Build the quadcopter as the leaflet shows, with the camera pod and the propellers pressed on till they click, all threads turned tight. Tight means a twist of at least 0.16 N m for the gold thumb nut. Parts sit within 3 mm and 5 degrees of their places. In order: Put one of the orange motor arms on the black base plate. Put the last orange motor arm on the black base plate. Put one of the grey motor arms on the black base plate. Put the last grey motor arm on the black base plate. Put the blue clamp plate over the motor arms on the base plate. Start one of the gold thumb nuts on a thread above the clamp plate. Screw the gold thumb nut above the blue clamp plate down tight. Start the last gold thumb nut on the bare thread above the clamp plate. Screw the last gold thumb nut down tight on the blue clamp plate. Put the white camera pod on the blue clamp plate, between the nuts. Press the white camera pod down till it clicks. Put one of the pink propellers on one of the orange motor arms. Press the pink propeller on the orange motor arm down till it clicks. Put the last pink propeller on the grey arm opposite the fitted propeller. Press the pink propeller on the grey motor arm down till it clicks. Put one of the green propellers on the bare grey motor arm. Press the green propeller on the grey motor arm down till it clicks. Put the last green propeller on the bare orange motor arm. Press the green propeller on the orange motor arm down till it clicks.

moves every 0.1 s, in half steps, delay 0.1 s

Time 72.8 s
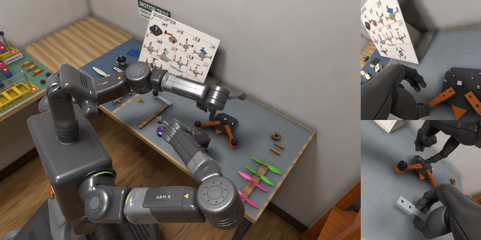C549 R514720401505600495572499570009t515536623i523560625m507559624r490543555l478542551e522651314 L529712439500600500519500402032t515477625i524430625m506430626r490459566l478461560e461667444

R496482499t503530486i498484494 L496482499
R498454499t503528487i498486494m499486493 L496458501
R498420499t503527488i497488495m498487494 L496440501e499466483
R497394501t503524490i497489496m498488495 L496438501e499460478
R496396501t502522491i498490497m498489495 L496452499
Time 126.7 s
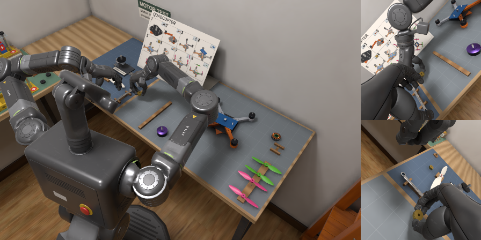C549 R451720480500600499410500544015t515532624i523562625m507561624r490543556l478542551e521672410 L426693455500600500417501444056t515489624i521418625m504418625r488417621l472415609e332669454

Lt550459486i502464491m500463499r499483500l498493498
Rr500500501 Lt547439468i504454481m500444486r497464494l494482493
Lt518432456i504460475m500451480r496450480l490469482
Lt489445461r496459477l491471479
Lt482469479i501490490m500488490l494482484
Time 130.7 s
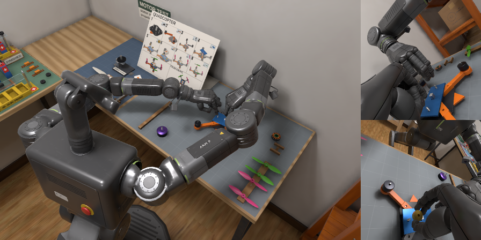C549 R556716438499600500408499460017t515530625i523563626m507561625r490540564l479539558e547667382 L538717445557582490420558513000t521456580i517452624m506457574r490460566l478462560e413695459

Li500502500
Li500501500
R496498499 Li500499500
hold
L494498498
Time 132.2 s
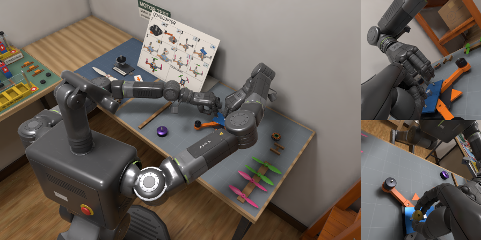C549 R556719439500600500408500460017t515530625i523563626m507561625r490540564l479539558e547668383 L538721445558581490420558513000t521456580i518454624m506457574r490460566l478462560e413698459

R497508497 L498522499i500498501
R496502499 L497512497
L497506497
L496508499
L496512499
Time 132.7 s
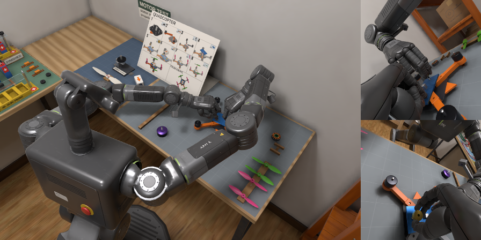C549 R556721439500600500408500460017t515530625i523563626m507561625r490540564l479539558e548670382 L538726445558581491420559514000t521456580i518452625m506457574r490460566l478462560e413702458

L496516499
L498522499
L498526499499500502500
L498526499i500502499
L500526500i500503499
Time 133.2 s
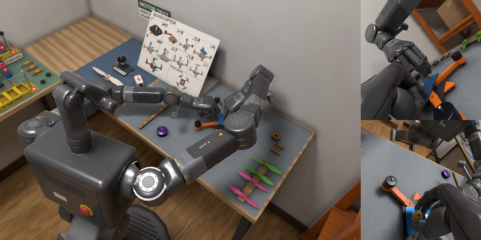C549 R556721438500600500408500460017t515530625i523563626m507561625r490540564l479539558e547670383 L538727445559580490421560513000t521456580i517450625m506457574r490460566l478462560e413704457

hold
R500498500 Li500503499
Li500504499
hold
Li500505498
R497498501
hold
Li501506498
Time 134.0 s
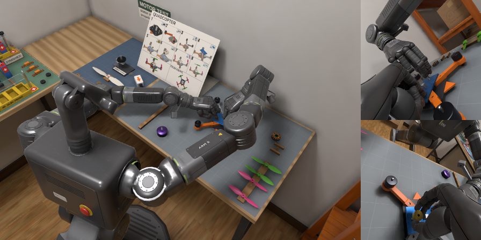C549 R556721438500600500408500460017t515530625i523563626m507561625r490540564l479539558e547670383 L538727445560580490421561513000t521456580i517450625m506457574r490460566l478462560e413704457

Li501507498
hold
hold
R503498499 Li501507497
R504498499
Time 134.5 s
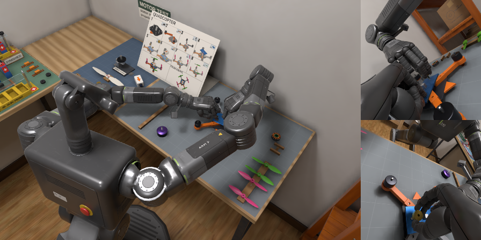C549 R555721439500600500408500460017t515530625i523563626m507561625r490540564l479539558e547670383 L538727445560580490421561513000t521456580i517451625m506457574r490460566l478462560e413704457

R504500499 Li501506498
R500502500 Li500504499
R498504499 Li501505498
R498504499 Li501506498
R500506500 Li501505498
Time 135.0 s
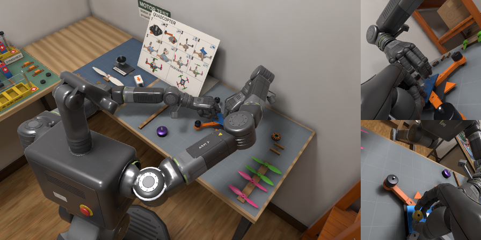C549 R556722439500600500408500460017t515530625i523563626m507561625r490540564l479539558e547671384 L538726445560580490421560513000t521456580i517451625m506457574r490460566l478462560e414704457

R500506500 Li501506498
R497506501 Li501505498
R497506501
hold
hold
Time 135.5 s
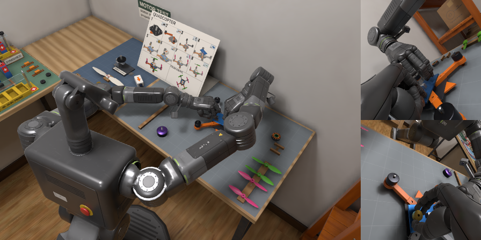C549 R556724439500600500408500460017t515530625i523563626m507561625r490540564l479539558e547671384 L538726445560580490421560513000t521456580i517452625m506457574r490460566l478462560e414704457

Li500504499
hold
hold
Li501505498
Li501506498
R498500499 Li501505498
Li501506497
Li501505498
Li500504498
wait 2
R498500499500550500500t500505498i500498499m500498499e524492455
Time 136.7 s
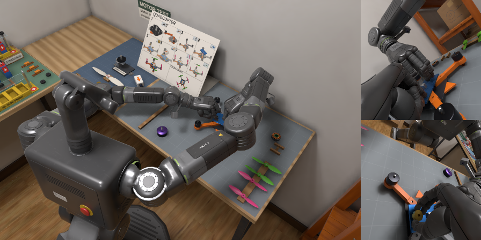C549 R556724439500600500408500460017t515530625i523563626m507561625r490540564l479539558e547672384 L538726445560580490421560513000t521456580i517452624m506457574r490460566l478462560e414704457

R498500499501600498500t500506498i500497499r500501498l500501498 Li500503498
R501498496502626501500r500500497e556488371 Li500503499
R499496497502630501500t502506499m499498500l500500498 Li500502499
R498496499501630503500r499501497l500500498e533488363
R496498499501624503500 Li500502499
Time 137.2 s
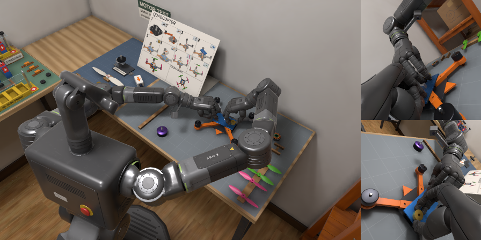C549 R556724439501600500406501534015t513531624i524562625m506561625r491541561l479540556e556669362 L538726445560580490421560513000t521456580i517452625m506457574r490460566l478462560e413704457

R496498499502612501500t503506499m500498499e508484401 Li500501499
R496498501502600501500
R496498501502590501500 Li500501499
R496498501502584501500e494472462 Li500500499
R496498501502578501500e495480477
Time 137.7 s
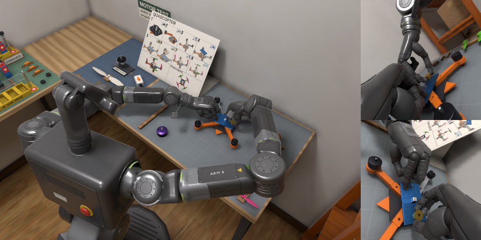C549 R556724438500600499471501596015t513531624i524562625m506560625r490542559l478540554e559665340 L538726445560580490421560513000t521456580i517451625m506457574r490460566l478462560e413704457

R495498503502576501500e499498489 Li499499500
R495498503500578500500e503512497
R495498503500584500500t505506498l500501499e505520516
R497498503501588498500e506526532 L498526499i499499500
R497498503501598498500 Li499499500
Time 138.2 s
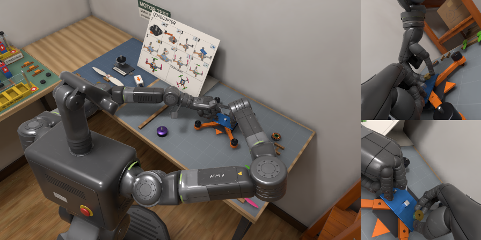C549 R556724438499600500544501590015t514531624i524562625m506561625r490542559l478541554e559666340 L538727445559580490421560513000t521456580i517451625m506457574r490460566l478462560e413704457

R497498503500610500500
R496496505500620500500 Li499498500
R498498506501628498500
R498498506499632497500e464476621
R499496504499632497500
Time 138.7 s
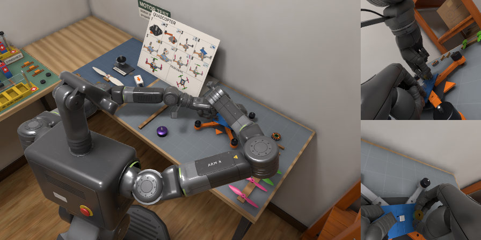C549 R556724438499600501597501524015t515531624i524562625m506561625r490542559l478541553e556664357 L538727445559580490421560513000t521456580i517450625m506457574r490460566l478462560e413704457

R499496504499610497500t502503500m500499500e463494591
R499498504498564499500t500501500i500499500m500499500
R499498502500524500500t500499500i500501500m500501500
R499498502500504500500t500498500i500502500m500501500
R500498500500476500500t500498500i500503500m500502500
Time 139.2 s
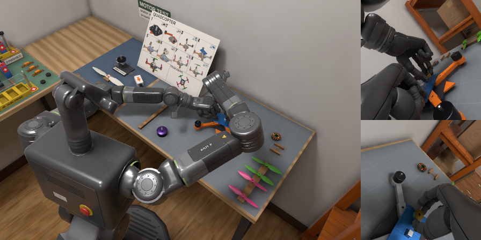C549 R556724438500600500588500453017t514530624i524563625m506562625r490542559l478541553e550662375 L538727445560580490421560513000t521456580i517449625m506457574r490460566l478462560e413704457

R500498500500428500500t500497500i500503500m500502500e520490446
R500498500500390500500t500499500m500502499
R501498498500372500500
R501500498500372500500i500501500e535524385
R500498500502374501500t501499500m500501500r500500502l500500502
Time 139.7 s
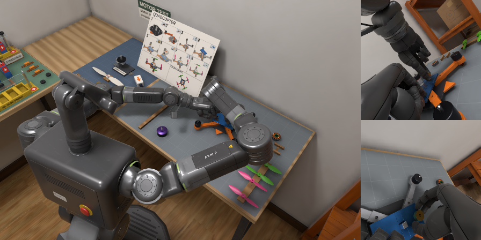C549 R556724439499600500599501515023t514528624i524566625m506565625r490542559l478541553e555662361 L538727445560580490421560513000t521456580i517449625m506457574r490460566l478462560e413704457

R498498499503380499500m500502501l501498503
R500498500503390499500e508526418
R500500500502402501500t500499500r500500502l501499503
R501498503502410501500r500500502
R502498501500412500500r500500502
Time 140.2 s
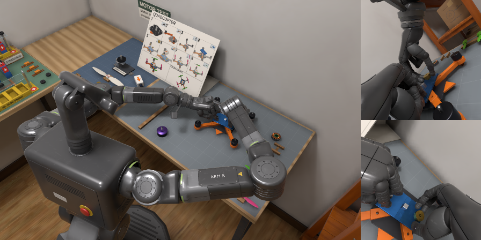C549 R556724438500600500542500591025t515527624i524567625m506567625r490542562l479539557e559669339 L538727445560580490421560513000t521456580i517449625m506457574r490460566l478462560e413704457

R502498501500414500500r500500502l500500502
R502500501500414500500
R499500502500410500500e504538531
R499498502502408501500r500499501e504548550
R499500502500398500500
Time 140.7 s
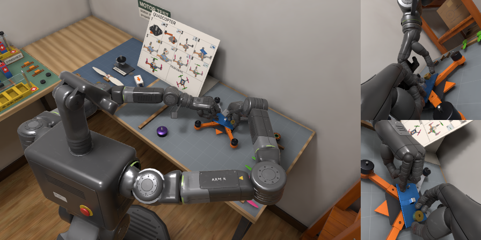C549 R556724438500600500470500595026t515527624i524567625m506567625r490542565l478539559e560674340 L538727445559580490421560513000t521456580i517449625m506457574r490460566l478462560e413704458

R500498500500388500500
R497502501500378500500t500504500i500495500m500495500r500499501
R497500503502372501500 Li499498500
R497498501500380500500t500504500i500495500m500495500
R498498499501396498500t500499500i500495500m500495500
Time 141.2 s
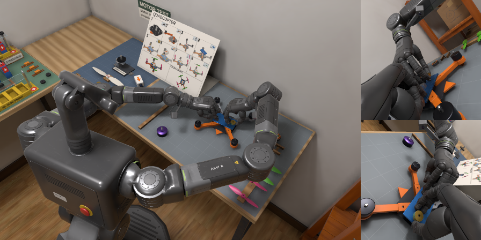C549 R556724439500600501404499529020t515529624i524563625m506563625r490540566l478539560e557680363 L538727445559580490421560513000t521456580i517450625m506457574r490460566l478462560e413704457

R498498499499410497500i500495500m500495500e459488590
R500498500499430497500i500494500m500495500e465478566
R502496501499460497500t500503500i500499500m500500499
Rt500509499i499498499m500499499r500500498l501500498
R503498499t500507499i499497498r500500497
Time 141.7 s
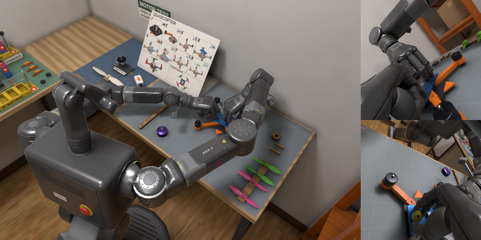C549 R556724439499600500408499461016t515527624i525559626m506558626r490540566l478539560e549678382 L538727445560580490421560513000t521456580i517449625m506457574r490460566l478462560e413704457

Rt501507499i499494498m500496499r500500497l501500497
R500498500499502497500t501505499i499495499r500500497
R501500498501540498500m500497499l500500498
R503500499501588498500r500501498l500501498e543502417
R503500497500620500500i499495498
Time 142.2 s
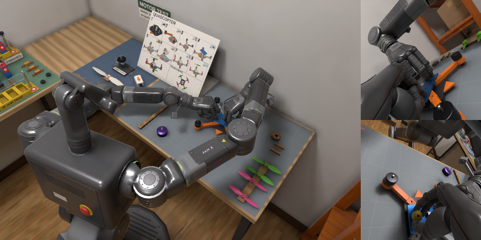C549 R556724439500600500405500468015t515529625i524560626m506558625r490540562l479539556e550678381 L538727445560580490421560513000t521456580i517449625m506457574r490460566l478462560e413704457

R503498497499630502500m500497499r500501499
R501500498501632503500t502506498i499495498m500496498r500501499e537500365
R501498498502630501500m500496499r500501498l500500499
R499498497502618501500t503506499e512484390
R499498497502604501500 Li500499500
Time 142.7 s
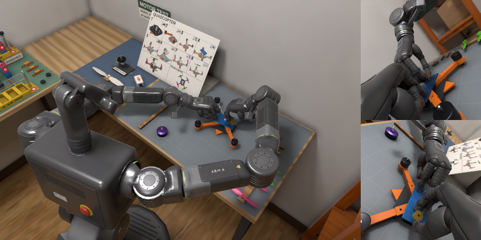C549 R556724439501600499426501567015t514529624i524559626m506558625r490541560l479540554e560678351 L538727445559580490421560513000t521456580i517449625m506457574r490460566l478462560e413704457

R499498497502596501500
R496500499502592501500
R496500499502588501500
R496500499502588501500e499486491
R496500499500590500500
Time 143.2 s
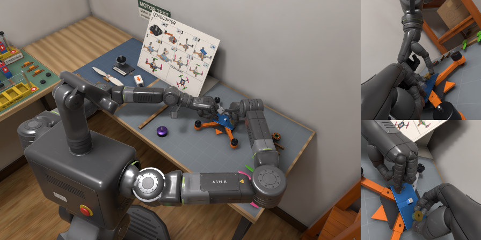C549 R557724438500600500500500600015t514530625i524559626m506559626r490541559l478540554e560675337 L538727445559580490421560513000t521456580i517449625m506457574r490460566l478462560e413704457

R496498501500594500500e499474527
R496500501500600500500
R496500501500610500500
R496500501500620500500t504506499m500496498e486468597
R495498503500626500500
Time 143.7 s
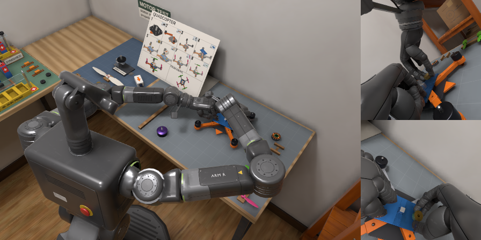C549 R557724438499600500575500567015t514530625i524560626m506559626r490541559l478540554e559670345 L538727445559580490421560513000t521456580i517449625m506457574r490460566l478462560e413704457

R497498503498630499500e468472620
R497500503498630499500
R495498503498622499500t502505499i499497499m500497499e459484604
R495498503499578497500t501502500i500499500m500499500
R497498503499534497500t499499500i500501500m500501500
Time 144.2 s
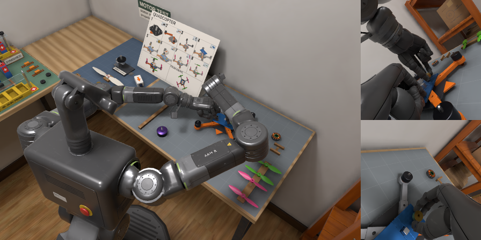C549 R556724438499600501594501466015t515530625i524559626m506559626r490542559l478540554e552665371 L538727445559580490421560513000t521456580i517449625m506457574r490460566l478462560e413704457

Rt499498500i500502500
R498500499500488500500t499497500i500502500m500501499e500490494
R498500499500444500500t500497500i500503500 Li499499500
R500498500500400500500t500495500i500508500m500507500r500500501l500500501
R500500500500376500500t500498499i499506499m500506499r500500502l500499502e535504396
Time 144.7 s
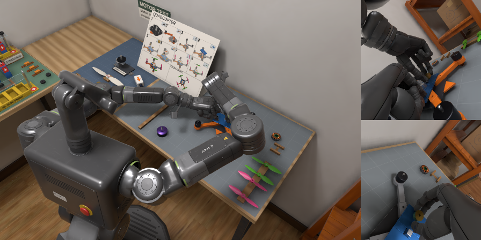C549 R556724439500600500594500466021t514527625i524562626m506563626r490542559l478540554e551663372 L538727445559580490421560513000t521456580i517449625m506457574r490460566l478462560e413704457

R500498500500372500500i499503500l501498503
R498498499500372500500t501501500m500501500r500500502l501499503
R500498500500376500500m500499500r500500502
R501498498502386501500t500501500r500500502l500500502e510530413
R501498498502400501500t500501500r500500502
